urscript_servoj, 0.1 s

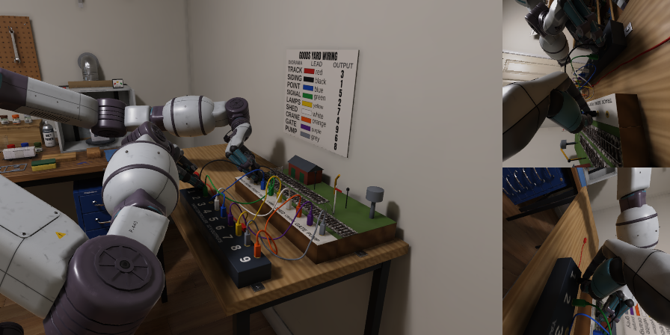R joints 78 33 -70 121 21 -58 -9, 676 81 68, 69 -5 -72, 16 98 8, 0, tips 21 47 152, 24 72 154, 9 55 79. L joints 89 28 -56 64 118 -81 -134, 847 39 84, 36 -63 -69, 81 57 -10, 0, tips 21 -45 152, 24 -70 155, 9 -56 79. Torso joints 430. Base. Camera 417 -832 445, 41 85 -33, 90 -43 1
servoj([1.3583, 0.5765, -1.2157, 2.1075, 0.3731, -1.0042, -0.1576]) # right
rq_move(255) # right
set_thumb([0.021, 0.047, 0.152]) # right
set_index([0.024, 0.072, 0.154]) # right
set_middle([0.009, 0.055, 0.079]) # right
servoj([1.5571, 0.4806, -0.9789, 1.1084, 2.0619, -1.4103, -2.3459]) # left
rq_move(255) # left
set_thumb([0.021, -0.045, 0.152]) # left
set_index([0.024, -0.070, 0.155]) # left
set_middle([0.009, -0.056, 0.079]) # left
set_torso([0.430])
set_base([0.000, 0.000, 0.0000])

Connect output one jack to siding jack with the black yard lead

servoj([1.3569, 0.5775, -1.2206, 2.0927, 0.3811, -0.9974, -0.1631]) # right
rq_move(254) # right
set_thumb([0.026, 0.077, 0.139]) # right
set_index([0.030, 0.042, 0.141]) # right
set_middle([0.009, 0.056, 0.079]) # right
servoj([1.5551, 0.4681, -0.9844, 1.0809, 2.0546, -1.4133, -2.3608]) # left
set_thumb([0.026, -0.076, 0.139]) # left
set_index([0.031, -0.037, 0.140]) # left
set_torso([0.429])
